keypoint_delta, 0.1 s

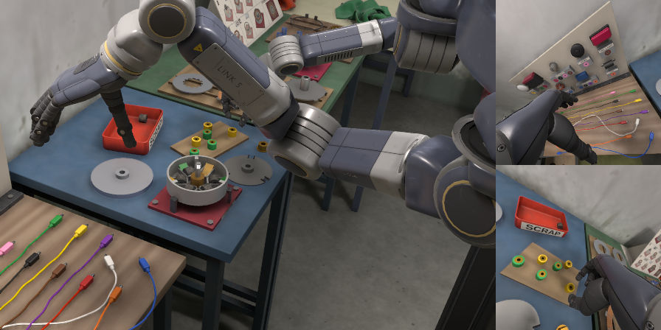R 39 735 1220, -1 100 0, -72 0 70, 17, tips 15 24 124, 15 70 125, 6 43 74, -10 40 66, -21 40 59. L -182 465 692, 0 100 0, 100 0 -8, 96, tips 15 12 123, 21 -106 124, 4 -106 125, -13 -107 122, -28 -104 102. Base. Camera 803, 6 58 81, 100 -9 0

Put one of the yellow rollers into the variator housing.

R503512499499500503505500496t500500500i500499500m500500500r500500499l500500499 L499500500 B500500500
